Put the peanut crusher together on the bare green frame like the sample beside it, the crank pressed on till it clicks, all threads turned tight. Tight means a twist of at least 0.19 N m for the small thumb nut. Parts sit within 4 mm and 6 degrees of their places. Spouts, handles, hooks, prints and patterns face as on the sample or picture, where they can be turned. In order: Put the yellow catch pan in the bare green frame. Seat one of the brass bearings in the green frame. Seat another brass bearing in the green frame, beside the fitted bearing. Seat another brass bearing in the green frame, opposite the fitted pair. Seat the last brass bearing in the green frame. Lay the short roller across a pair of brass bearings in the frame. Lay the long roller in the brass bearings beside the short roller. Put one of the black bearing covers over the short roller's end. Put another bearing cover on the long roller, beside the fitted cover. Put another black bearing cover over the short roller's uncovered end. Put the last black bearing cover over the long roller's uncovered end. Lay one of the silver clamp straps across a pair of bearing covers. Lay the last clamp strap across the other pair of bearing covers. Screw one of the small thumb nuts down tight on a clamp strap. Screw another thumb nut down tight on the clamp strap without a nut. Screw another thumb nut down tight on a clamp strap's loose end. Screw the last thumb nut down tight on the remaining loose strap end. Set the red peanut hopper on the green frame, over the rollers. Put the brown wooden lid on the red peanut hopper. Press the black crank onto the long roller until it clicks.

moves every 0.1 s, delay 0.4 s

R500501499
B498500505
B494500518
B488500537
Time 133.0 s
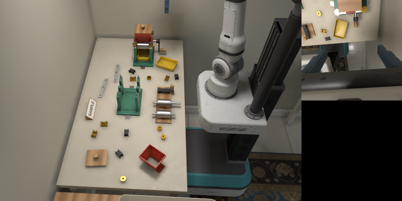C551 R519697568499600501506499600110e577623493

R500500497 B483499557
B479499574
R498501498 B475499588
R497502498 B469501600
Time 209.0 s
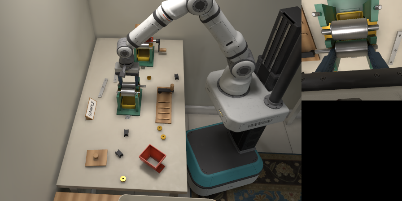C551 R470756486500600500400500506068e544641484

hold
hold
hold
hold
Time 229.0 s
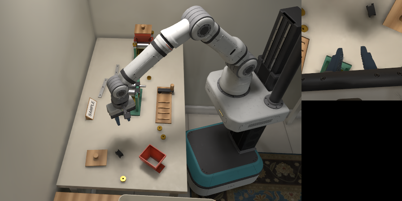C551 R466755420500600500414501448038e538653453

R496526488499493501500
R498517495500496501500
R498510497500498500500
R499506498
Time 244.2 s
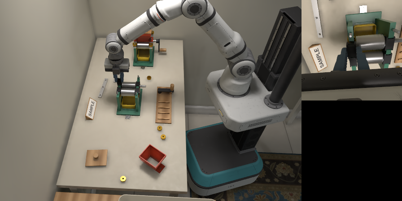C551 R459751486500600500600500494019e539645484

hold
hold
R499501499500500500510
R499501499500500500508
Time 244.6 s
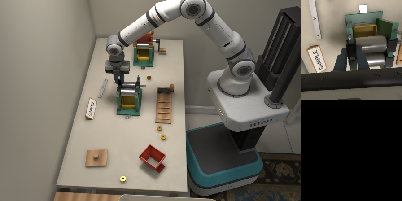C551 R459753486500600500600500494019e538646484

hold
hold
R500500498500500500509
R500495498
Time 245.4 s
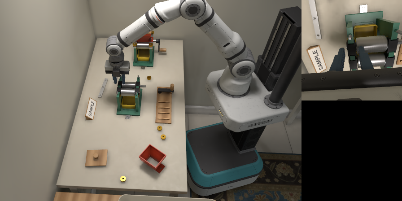C551 R459752486500600500600500494036e538646484

R461508524500503500500
R456527527500504499500
R458539526500504500500
R467546522501504500500
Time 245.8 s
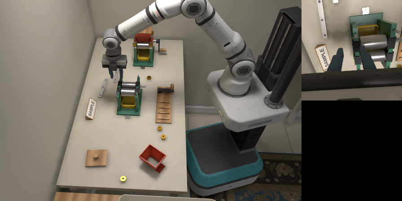C551 R453745491500600500600500491036e537647486

R476548517501504501500
R485543509500503501500
R492534503500502501500
R496522501
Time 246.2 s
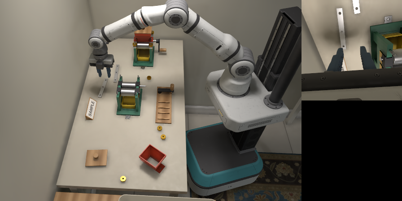C551 R436759502501600500599499485036e521665492

R499513500501501500500
R500507500
R500504498500500500500
hold
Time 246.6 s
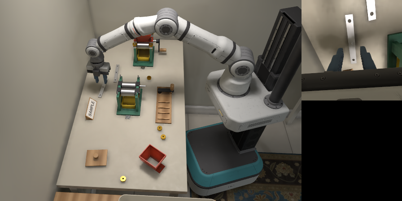C551 R432773505500600500598500482036e515675494

hold
hold
hold
R500508499
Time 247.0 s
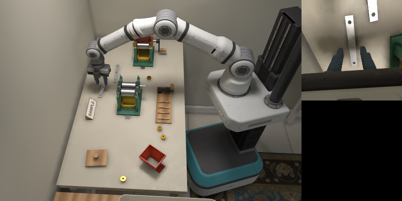C551 R432775505500600500598500482036e515676494

R501514499
R501518500500499500500
R500518500
R500517499
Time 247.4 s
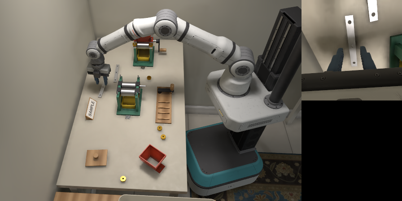C551 R432775505500600500598500482036e515676494

R500513499
R500507499
hold
hold
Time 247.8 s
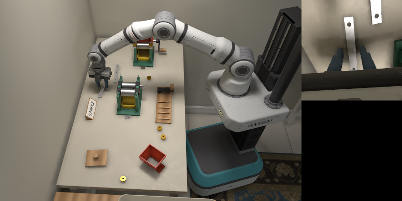C551 R432783505500600500598500483036e513679495

R499502498500500500475
hold
R500501499
R500501499
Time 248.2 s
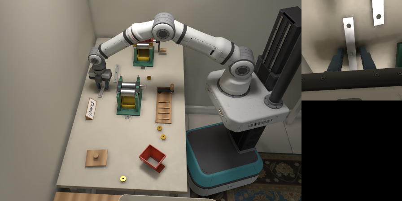C551 R432784505500600500598500483036e513680495

hold
hold
hold
R500502499500500500493
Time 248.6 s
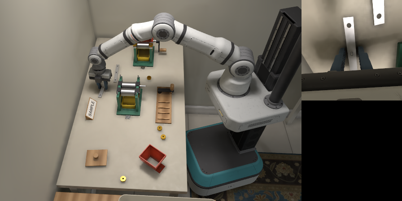C551 R432784505500600500598500483018e513680495

hold
hold
R500495499
R500487498
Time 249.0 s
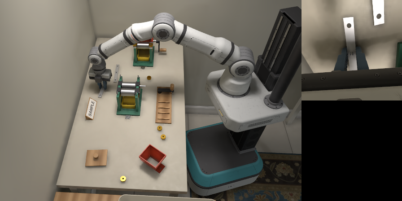C551 R432784505500600500598500483017e513680495

R502474496501498500500
R507463492501497500500
R514454486500497499500
R520451480500497499500
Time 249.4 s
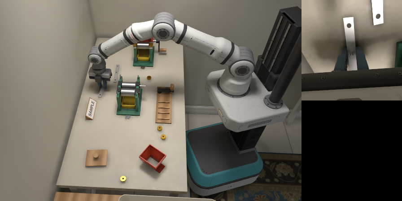C551 R432781505500600500598500483017e514678494

R526454474500496500500
R531459470500496500500
R534466469500497499500
R533473469500497499500
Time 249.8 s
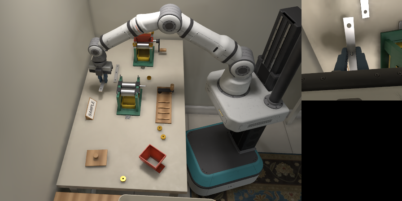C551 R438762500500600500599500487017e522664491

R528484472
R521493478500498499500
R512501486
R506504492
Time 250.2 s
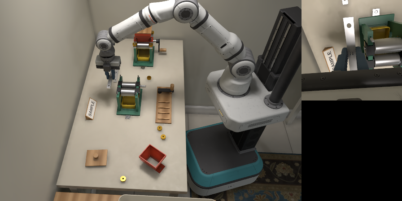C551 R452747488499600500600501492017e536648485

R502505496
hold
hold
hold
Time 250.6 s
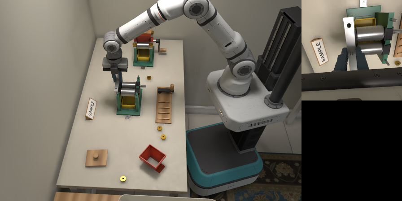C551 R459745481500600500600500494017e540644482

R499502498
hold
hold
hold
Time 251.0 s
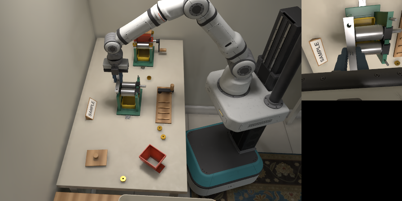C551 R459745482500600500600500494017e540644482

R500504500
R501506500
R501509499
R500510498
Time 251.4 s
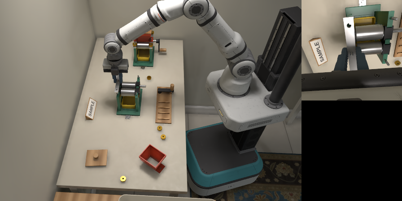C551 R459746481500600500600500494017e540644482

R499510498
R499508498
R499505499
R500503500
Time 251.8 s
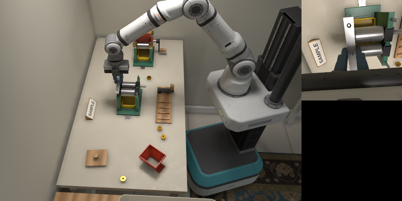C551 R459749482500600500600500494017e539645482

hold
hold
hold
R499505498500499500500
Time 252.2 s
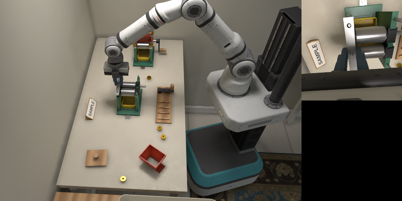C551 R459750482500600500600500494017e539645482

R500508498
R500509498
R500508498
hold
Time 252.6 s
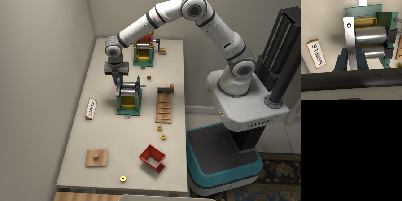C551 R459751481500600500600500495017e538646482

hold
R499502499
hold
R499502499500500500511
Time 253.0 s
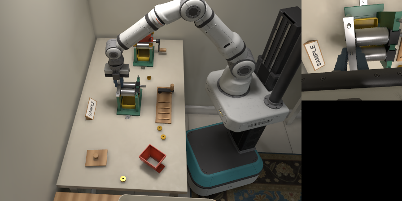C551 R459754481500600500600500495017e538646482

hold
hold
hold
R500500498
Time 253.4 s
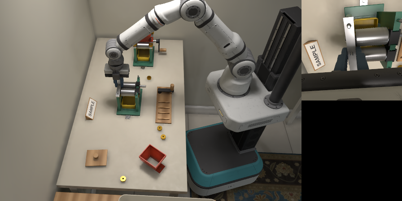C551 R459754481500600500600500495017e538646482

R500494498
R499487499501500500508
R498479505
R496477513
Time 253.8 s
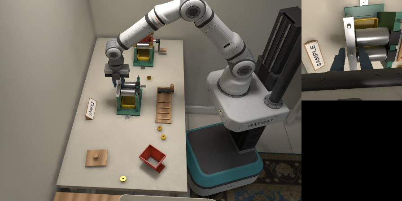C551 R459754481500600500600500495028e538646482

R492485530
R489498545
R487513555
R486522557
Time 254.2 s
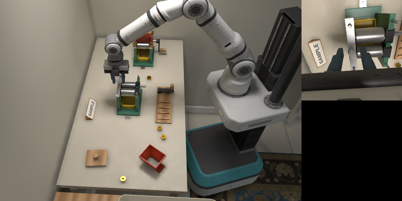C551 R459745484500600500600500495036e541644483

R487530556500500500500
R488535554
R489539549
R490542542
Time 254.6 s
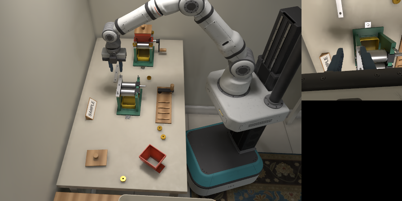C551 R454748506500600500600500495036e536648493

R493540529
R496534517
R498522507
R499514502500499500500
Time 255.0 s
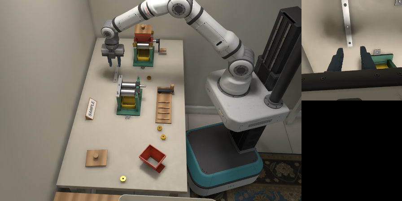C551 R449764528500600500600500495036e527660505

R499507499
R500504499
hold
hold
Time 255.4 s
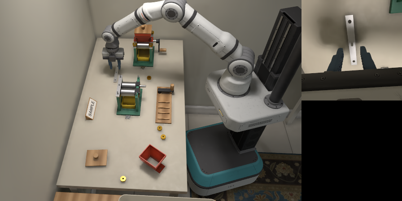C551 R448774533500600500600500496036e524666509

hold
hold
hold
R500501498
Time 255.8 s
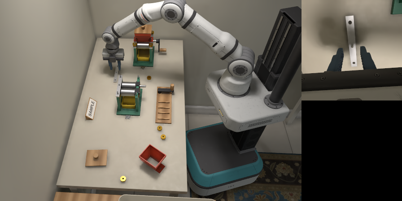C551 R448775533500600500600500496036e523667509

hold
hold
hold
R500507498
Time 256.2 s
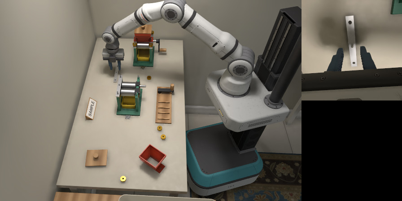C551 R448774533500600500600500496036e523666509

R500513498501500500500
R500518499
R500519499
R500516499
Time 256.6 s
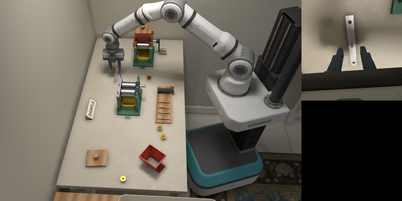C551 R448776533500600500600500496036e523667509

R500513499
hold
R500503499
hold
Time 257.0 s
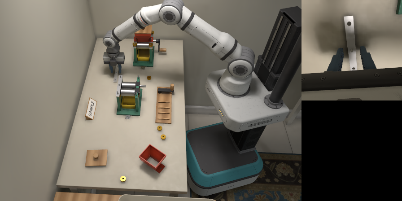C551 R448783533500600500600500496036e521670509

R499501499500500500475
hold
hold
hold
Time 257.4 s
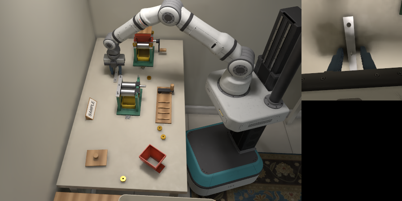C551 R448784533500600500600500496036e521671509

hold
hold
hold
hold
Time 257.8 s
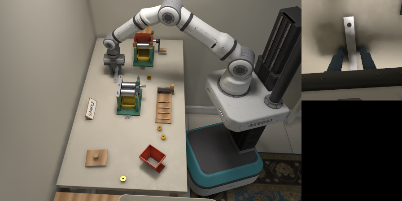C551 R448784533500600500600500496036e521671509

hold
hold
R500502498500500500493
hold
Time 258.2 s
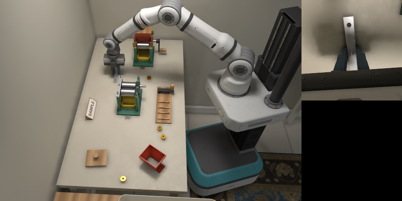C551 R448784533500600500600500496017e521671509

hold
R500494499
R500485499
R501470497
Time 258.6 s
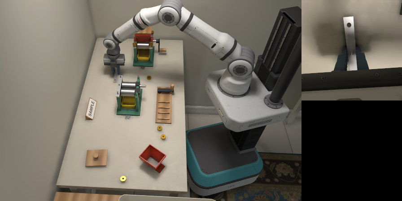C551 R448784533500600500600500496017e521671509

R503458493
R506448486
R511445479
R517449470500501499500
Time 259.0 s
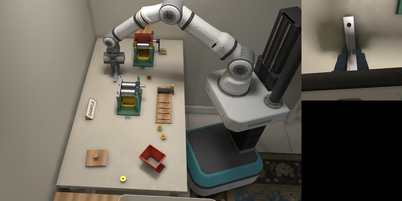C551 R449777533500600500600500496017e523667509

R521455463
R525464456
R528472451
R531481448
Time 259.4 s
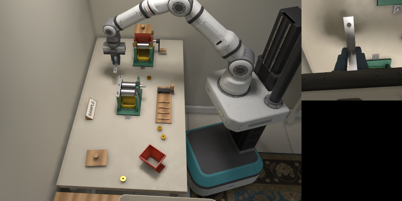C551 R453754525500600500600500495017e533652502

R532489446
R532498446
R530505449
R524511458
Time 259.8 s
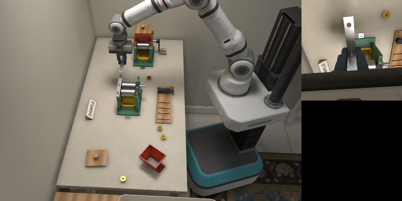C551 R466741505500600500600500495017e547639492

R517514470500501500500
R509512482
R504509491
R501507496
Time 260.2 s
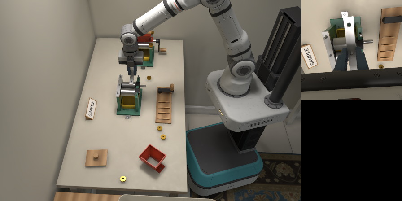C551 R478741484500600500600500495017e556633483

R500505498
hold
hold
hold
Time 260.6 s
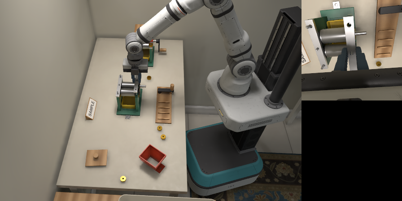C551 R481745480500600500600500494017e556633482

R499504499
R499507499
R500510499
R500510499
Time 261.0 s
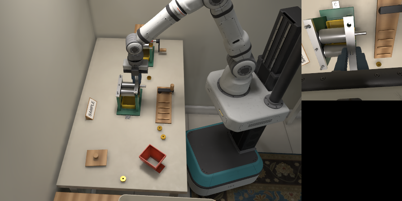C551 R481745480500600500600500494017e556633482

R499509499
R499508499
R499506498
R499504498
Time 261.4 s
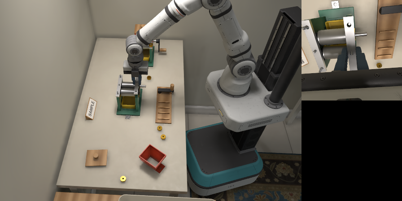C551 R481749480500600500600500494017e555634482

hold
hold
hold
R500505499
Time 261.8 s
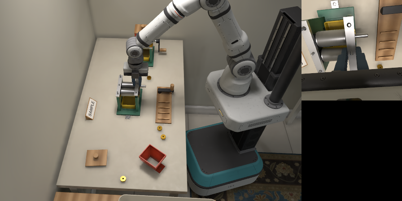C551 R481750480500600500600500494017e554635482

R500508499
R500509499
R499507499
R499504499500499500500
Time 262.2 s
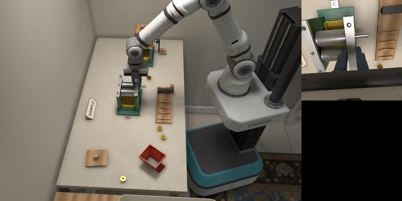C551 R482752480500600500600500494017e553635482

hold
hold
R500502498500500500511
hold
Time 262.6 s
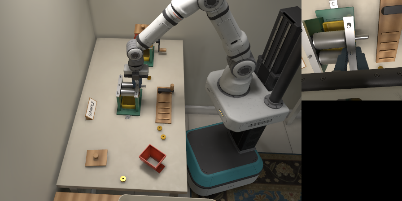C551 R481754480500600500600500495017e552636482

hold
hold
R499500499
R499495499
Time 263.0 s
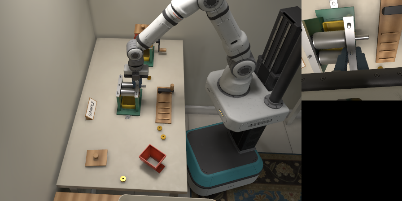C551 R482754480500600500600500495023e552636482

R499489499500500500514
R500484501500496499500
R502482506500491499500
R506485519500482500500
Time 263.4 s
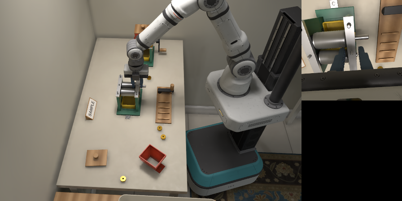C551 R481753480500600500600500495028e553635482

R510489532500472500500
R514497543500464500500
R516504549500460500500
R516514550500457500500
